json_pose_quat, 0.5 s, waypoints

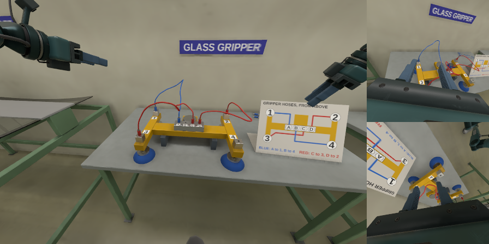R 558 -407 363, 19 37 -91, -88 48 1, 43. L 537 327 481, 88 -32 -34, -35 -94 -1, 56. Base. Camera 119 7 522, 85 7 -52, 8 -100 0
{"right": {"position": [0.558, -0.407, 0.363], "rotation": [0.181, -0.497, 0.841, 0.111], "gripper": 0.043}, "left": {"position": [0.537, 0.327, 0.481], "rotation": [0.098, 0.806, -0.147, 0.564], "gripper": 0.056}, "base": [0.000, 0.000, 0.000]}

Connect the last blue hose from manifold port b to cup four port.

{"right": {"position": [0.559, -0.410, 0.364], "rotation": [0.190, -0.485, 0.846, 0.111], "gripper": 0.049}, "left": {"position": [0.537, 0.328, 0.483], "rotation": [0.096, 0.807, -0.146, 0.564]}}
